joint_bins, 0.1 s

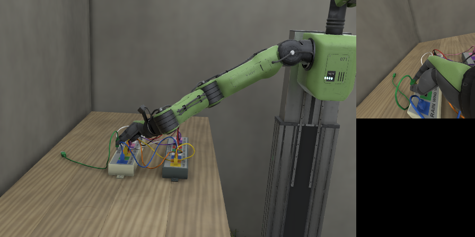R joints 9 60 60 -98 164, 276 -779 112, 6 -77 -63, -99 -11 4, 3, tips 16 35 124, 16 60 127, 7 46 63, -10 43 56. Torso joints 730. Base. Camera 1477 -534 543, -96 -3 -27, -4 100 4

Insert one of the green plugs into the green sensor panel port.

131 126 127 123 129 0 128 128 128 128 128 128 128 128 128 128 128 128 128 128 128 128
